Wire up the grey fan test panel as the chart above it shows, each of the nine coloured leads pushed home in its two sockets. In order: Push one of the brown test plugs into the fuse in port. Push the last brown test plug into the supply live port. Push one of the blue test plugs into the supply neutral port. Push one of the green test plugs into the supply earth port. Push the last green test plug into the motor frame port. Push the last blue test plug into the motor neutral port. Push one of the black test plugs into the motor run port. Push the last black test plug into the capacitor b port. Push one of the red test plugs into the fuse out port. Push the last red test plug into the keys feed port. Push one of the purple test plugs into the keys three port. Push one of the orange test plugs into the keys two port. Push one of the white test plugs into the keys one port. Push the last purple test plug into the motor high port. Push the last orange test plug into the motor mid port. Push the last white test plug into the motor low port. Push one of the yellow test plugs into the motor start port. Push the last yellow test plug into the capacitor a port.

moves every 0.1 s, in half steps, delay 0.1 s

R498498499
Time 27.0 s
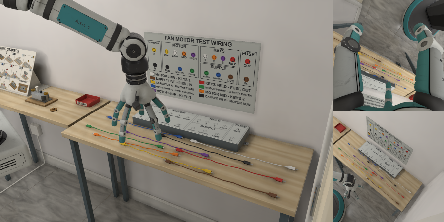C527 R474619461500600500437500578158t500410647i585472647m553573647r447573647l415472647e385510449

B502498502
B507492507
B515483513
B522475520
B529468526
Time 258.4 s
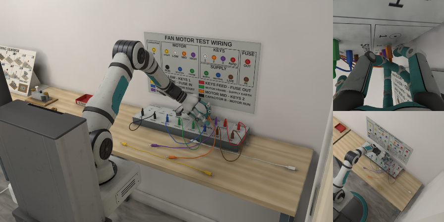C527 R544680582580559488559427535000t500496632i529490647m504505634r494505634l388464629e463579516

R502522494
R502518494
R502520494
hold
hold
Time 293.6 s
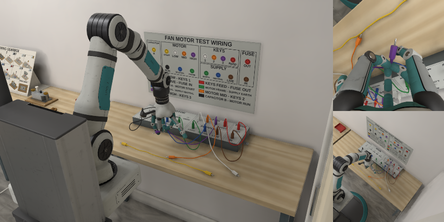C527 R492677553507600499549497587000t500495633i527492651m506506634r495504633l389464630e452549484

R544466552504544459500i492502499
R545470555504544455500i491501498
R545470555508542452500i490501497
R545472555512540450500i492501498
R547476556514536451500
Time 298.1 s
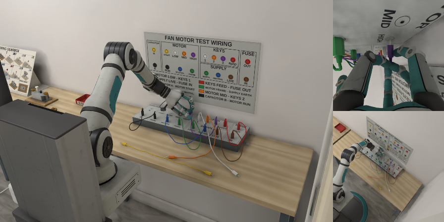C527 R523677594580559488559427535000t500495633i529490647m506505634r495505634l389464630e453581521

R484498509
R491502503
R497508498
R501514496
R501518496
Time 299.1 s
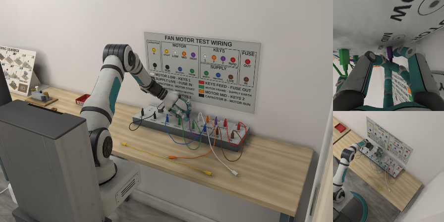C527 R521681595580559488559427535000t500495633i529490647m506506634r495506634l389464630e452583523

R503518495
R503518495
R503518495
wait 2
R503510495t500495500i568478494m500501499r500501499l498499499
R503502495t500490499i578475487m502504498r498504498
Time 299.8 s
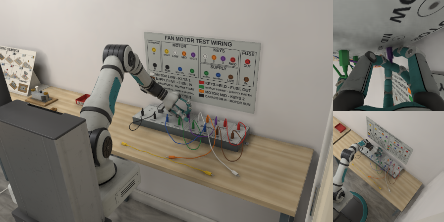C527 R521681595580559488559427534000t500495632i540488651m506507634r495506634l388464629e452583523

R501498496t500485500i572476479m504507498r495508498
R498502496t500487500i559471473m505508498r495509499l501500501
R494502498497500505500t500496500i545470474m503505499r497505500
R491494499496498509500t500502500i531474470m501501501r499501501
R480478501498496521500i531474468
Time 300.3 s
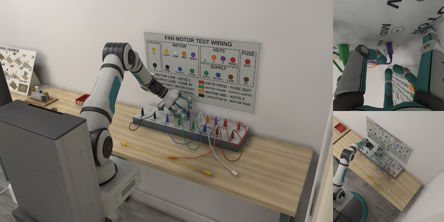C527 R520677595577562488562429532019t500483632i605475638m510514632r490514632l387463629e452581521

R472460502499496533500i528476468r501499501
R474442499501496544500i516485474m499499500
R482436498505496549500i501498498
R489458488505494542500i495505507
R497484476500490532500i494506509
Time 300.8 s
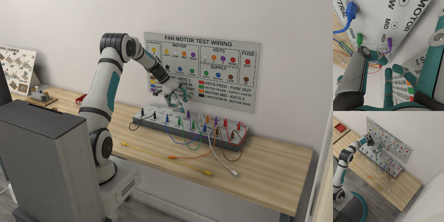C527 R513667595552585493582453533017t500484632i620458621m509513632r491513633l387463629e454569512

R499498456495482535500i494505507
R498500438495474543500i497502504
R498502421495466540500i498501502
R495504412493460532500
R491506407491454523500
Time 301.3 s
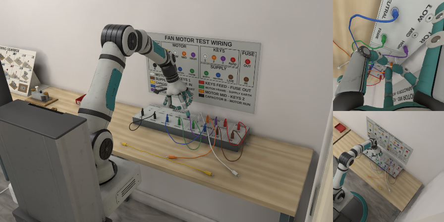C527 R512668578523597497580482557017t500484632i613463629m509513632r491513633l387463629e459559499

R490506404492452516500
R490508401493452514500
R490508401494450515500
R492508402495450514500
R492508402495450514500
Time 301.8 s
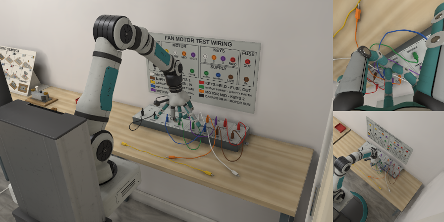C527 R509671552510599500547495588017t500484632i613463629m509513632r491513633l387463629e457550483

R490510404497452512500
R491514407499454512500
R493528415498462511500
R494542428498474506500
R493546449499486504500
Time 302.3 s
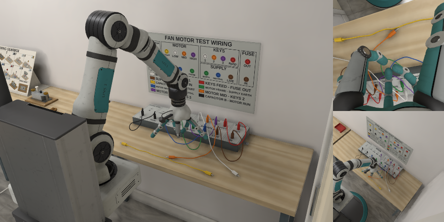C527 R506678529501600500512499599017t500484632i613463629m509513632r491513633l387463629e456546473

R495536468
R498520484
hold
hold
hold
hold
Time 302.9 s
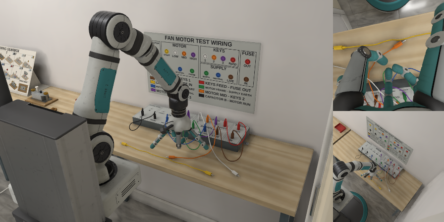C527 R506683525500600500510500600017t500484632i613463629m509513632r491513633l387463629e458546473

R501526498
R500554500500498500500
R498562499
R497554501501498498500
R498544499501498498500
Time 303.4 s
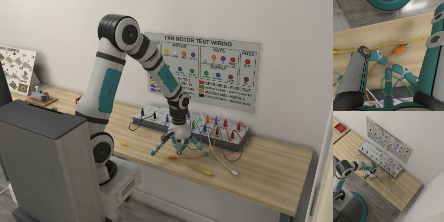C527 R506696526500600500508500600017t500484632i613463629m509513632r491513633l387463629e464551480

R498536499
R498526499
R500516500
R501508498
hold
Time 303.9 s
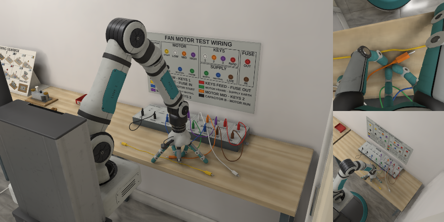C527 R506701526500600500508500600016t500484632i613463629m509513632r491513632l387463629e467554484

hold
Rt500501500m499499500r501498500
Rt500504500m498496500r502496500
R498500496
Rt500504500m498496500r503496500
Rt500504500m497496500r503496500
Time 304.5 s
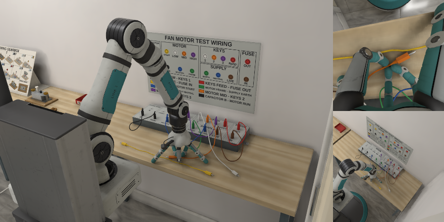C527 R505701526500600500508499600008t500488632i613463629m507510632r493509632l387463629e467554484

Rt500504500
Rt500504501m497497501r503496501
Rt500505500m496496501r504496502
Rt500505499m495495501r505495501
Rt500501499m494494500r502499498
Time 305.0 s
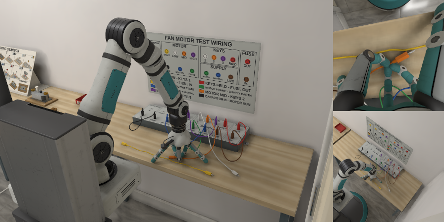C527 R505701526501600501508499600001t500491635i613463629m506506635r495505635l387463629e467553484

Rt500506495m496496495r505496496
Rt500513489i495502504m492492490r509490491l503501503
Rt500519483i494502505m489487484r512485485l506502505
R499504497t500519482i494502505m488486483r513485484l506502505
R499502497i494502505l506502505
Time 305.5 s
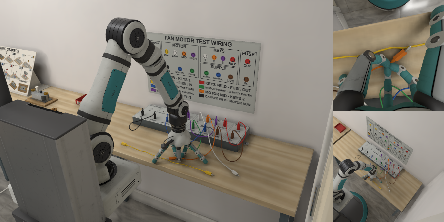C527 R505701526500600501508499600000t500493633i608465633m505505634r495505634l392465634e467554484

R499496497i494502505l506502505
R499486497t500516484i494502505m488487485l506502505
R502470497i494502504l506502505
R507454497i494502504l506502504
R509440497i493502504l503501502
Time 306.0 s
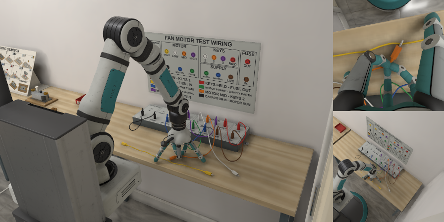C527 R506694525500600500508499600000t500495633i599468640m505504633r495503634l401468641e464551480

R511438498i493502504
R507460497i493502504l502501501
R503486499i494502503
Ri495502502l503501501
Rl503501502
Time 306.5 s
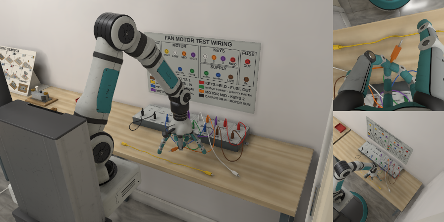C527 R508687526500600500508499600000t500494633i590471645m505504633r495503634l404469642e461548476

Rl504501502
R499498497l504501502
Ri494502501l493498495
Ri484505506l490497493
Ri484505505l490497493
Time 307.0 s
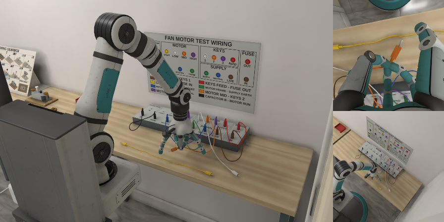C527 R508687526500600500508500600000t500494633i582473647m505504633r495503634l402468640e461548476

Ri484505504l490497492
Ri483505503l490496492
Ri485505502l492497493
Ri487504502
Ri488504501
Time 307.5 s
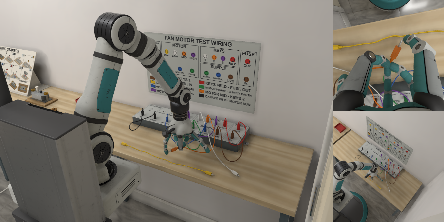C527 R508687526500600500508500600000t500494633i558481652m505504633r495503634l389464630e461548476

Ri489504501
Ri489504501
Ri489504501
Ri489504500
Ri488504499
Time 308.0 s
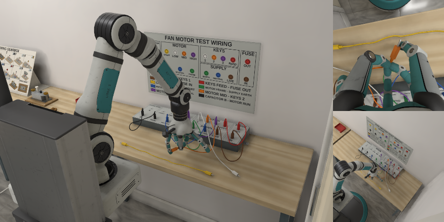C527 R508687526500600500508500600000t500494633i542487654m505504633r495503634l389464629e461548476

Ri488504499
Ri488503499
Ri488503498
Ri488504497
Ri488504497
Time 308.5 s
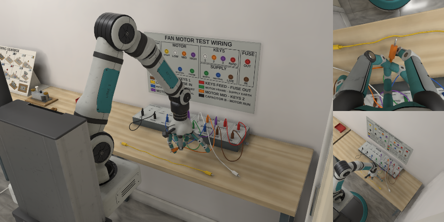C527 R508687526500600500508500600000t500494633i525492652m505504633r495503634l389464629e461548476

Ri488504496
R500496500i488503496
R500486507500506500500i488502496
R499474519501516498500i488501496
R500458539501526496500i489501495
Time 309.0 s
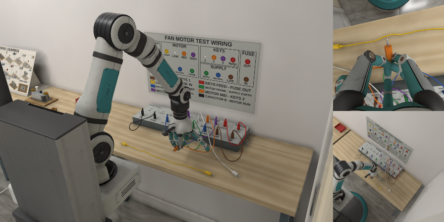C527 R507683529501600501516499599000t500496632i510497648m505504634r495504635l389464629e460548476

R502446554500536490500i487501494
R502450569502542479500i486502493
R500462578503542471500i486503491
R501470580505542467500i486504491
R500476578506540466500i487505491
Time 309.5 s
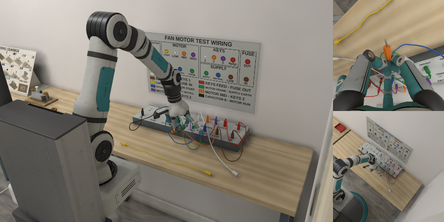C527 R508673547521598499548491587000t500495632i508496647m505504634r495504635l389464629e454548480

R500478578509540465500i490505493
R500478582513540463500i489505492
R500476585517540461500i487507491
R503476584518538459500
R503480584520536460500i487507491
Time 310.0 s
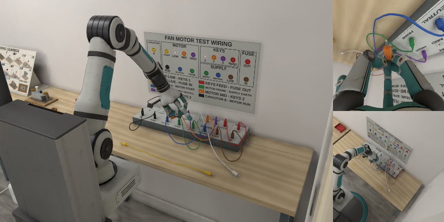C527 R509667570553585496567461563000t500495632i509497647m505504633r495504635l389464629e450554494

R506482587521532461500
R511490590519524462500
R519500593515518464500
R525520580511512469500
R526540561507506476500
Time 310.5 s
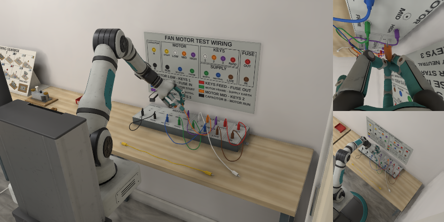C527 R514666594576564493561432541000t500495632i509497647m506504633r495504635l389464629e448570514

R521546533503502485500
R514542512
R508524498501498498500
R505508496
hold
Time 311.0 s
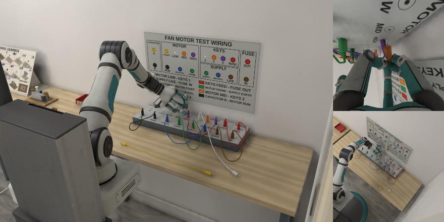C527 R517674599581559493556427539000t500495632i509497647m506504633r495504635l389464629e450579521

hold
Ri507499501
R499498497
Ri507498501
Ri507497500
Ri506497500
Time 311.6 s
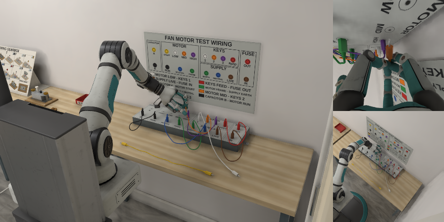C527 R517675599581559494556427539000t500495632i517496648m506504633r495504635l389464629e450579521

Ri506497500
Ri507497500
Ri507497499
Ri507498499
hold
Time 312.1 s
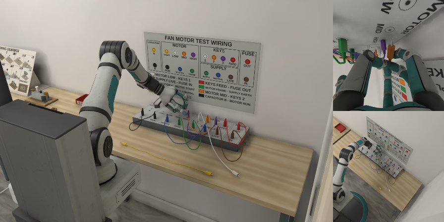C527 R517675599581559494556427539000t500495633i525492647m506504634r495504635l389464629e450579521

Ri503499500
hold
hold
hold
R499500497498500496500
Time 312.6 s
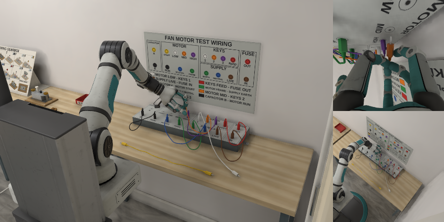C527 R517675599581559494556427539000t500493634i529491646m506504633r495504635l389464629e450579521

R497502498497500493500
R496506499497500493500
R497508501497500493500
R498510499
R499508497
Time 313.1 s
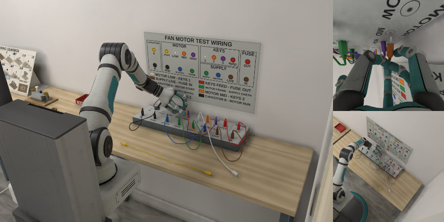C527 R516676600584554492552425541000t500493634i529491646m506504634r495504635l389464629e449583523

R499504497
R501502498
R501500498
hold
hold
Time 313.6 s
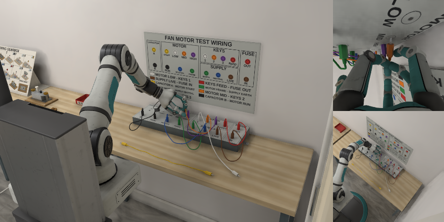C527 R516678600584554492552425541000t500493634i529491646m506504634r495504635l389464629e449583524

hold
hold
R499498497
R494496501
R491494503
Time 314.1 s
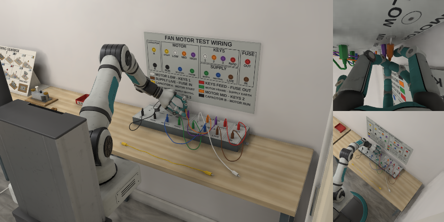C527 R516678600584554492552425541000t500493634i529491646m506504634r495504635l389464629e449583524

R488492504
R488492504
R487494505
R487496505
R485498504
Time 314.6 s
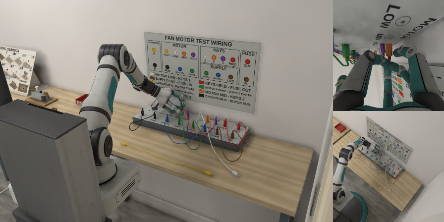C527 R513676602584554492552425541000t500493634i529491646m506504634r495504635l389464629e447583524

R488498504
R493502500502500501500
R499508497502500504500
R502514497502500504500
R501518496503500507500
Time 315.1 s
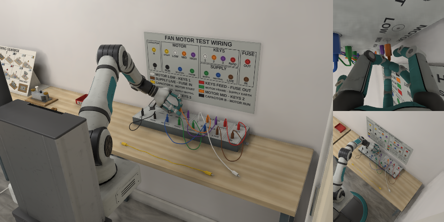C527 R510677603583555493553426540000t500494634i529491646m506504634r495504635l389464629e446584524

R502518494503500507500
R502518494
R502520494501500503500
R501520496
R502518494
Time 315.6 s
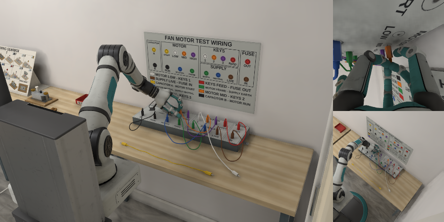C527 R510680602581558494556427539000t500494634i529491646m506504633r495505635l389464629e447584524

R502516497
R502516497
hold
hold
R502508497t500497499i568478495m499503499r500503497l498500500
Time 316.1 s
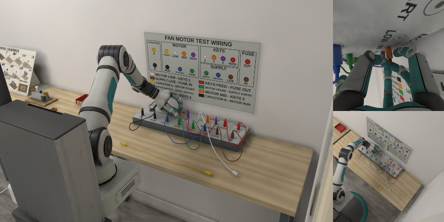C527 R510681602581558494556427539000t500494634i529491646m506504633r495505635l389464629e447584525

R501502496t500492499i575475490m502507499r497506497
R499496497t500487499i563479485m504510499r495510498l500500501
R497502498i553474478m505510499r495508498l501500501
R494502498497500505500t500496500i548472472m503504500r498504500
R490494500496500509500t500501500i543471469m501500501r500500501
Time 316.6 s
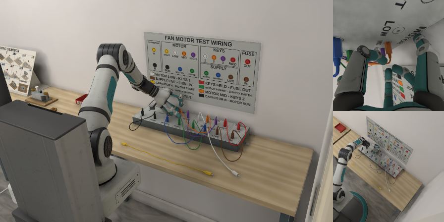C527 R510678602580559495557426537020t500482632i597483643m510515631r490514631l388464630e447582523

R484476499495498521500i528476472l498499498
R475458498496496534500i523480472
R476442493498496545500i515486477l498499498
R482436495502498550500i499497500m500499500
R495458489500492539500i494503507
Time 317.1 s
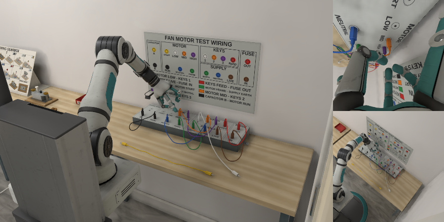C527 R503667602555583496578450538017t500483632i620458620m510513633r491513633l387463629e449572515

R510484478492484526500i493504508
R523500460486472527500i494504507
R531500444483460532500i499501501
R538500434484452535500
R537502431483446532500
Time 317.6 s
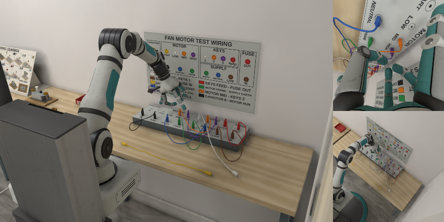C527 R509667591534594498572475565017t500483632i611464631m510513633r491513633l387463629e456564506

R538504429484442523500
R536506430484438516500
R535506427485438511500
R537504428487436508500
R538504427487436508500
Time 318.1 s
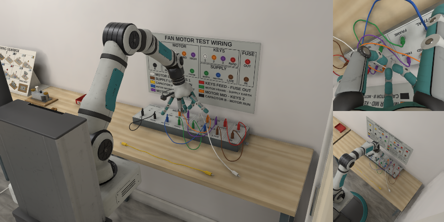C527 R519669573520598499526495596017t500483632i611464631m510513633r491513633l387463629e462558495

R538504427486436507500
R537506428488436507500
R537506428490436508500
R537504428491436506500
R537506428491436506500
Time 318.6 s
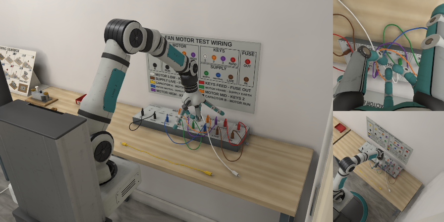C527 R529671553514599500467505594017t500483632i611464631m510513633r491513633l387463629e466554486

R537506428491434506500
R537504428491434506500
R535504427494436505500
R535506427494436505500
R536506430495434507500
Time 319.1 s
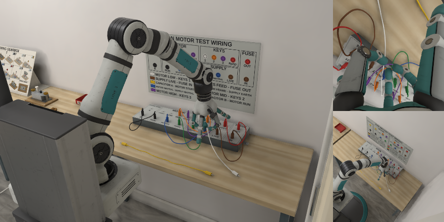C527 R539673534508600500418507557017t500483632i611464631m510513633r491513633l387463629e470553479

R536506430495434507500
R535506427495434507500
R535506427497436505500
R536512430499440504500
R535522432499446504500
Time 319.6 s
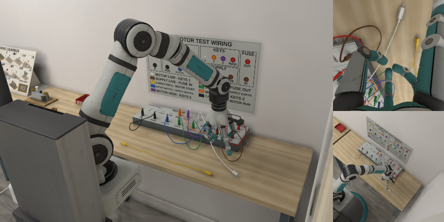C527 R548675515502600501400502501017t500483632i611464631m510513633r491513633l387463629e476553473

R532542435498462503500
R528558441499478502500
R520556456500490500500
R513540470
R506520485
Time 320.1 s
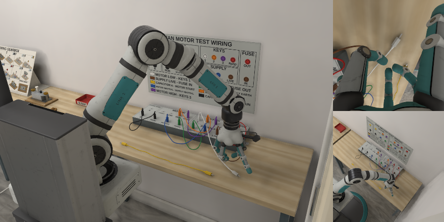C527 R556689502500600501402500481017t500483632i611464631m510513633r491513633l387463629e485559471

hold
hold
hold
hold
hold
R496498502
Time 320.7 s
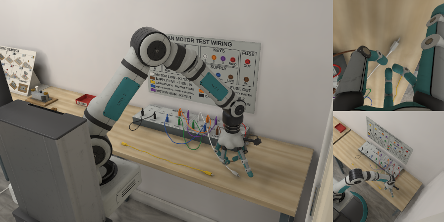C527 R556689501500600500402500481017t500483632i611464631m510513633r491513633l387463629e485559471

hold
hold
hold
R498522499
R498546499
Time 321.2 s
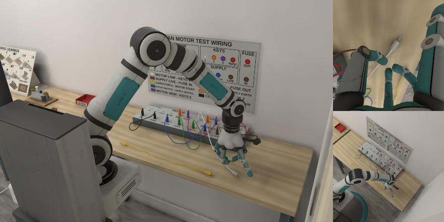C527 R555691502500600500402500481017t500483632i611464631m510513633r491513633l387463629e486560471

R498550499
R497540498
R497528498
R498518499
R498508499
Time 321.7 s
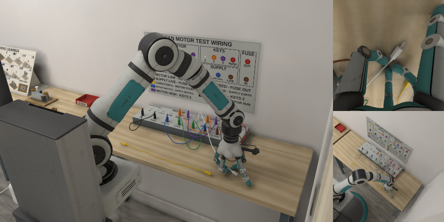C527 R555701502500600500402500481017t500483632i611464631m510513633r491513633l387463629e491564473

R498502499
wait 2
Rt500503500i502500498m498498500r502497500
R497500501t500505500m497497500r503496500
Rm497497500
Rt500504500m497497500r502496500
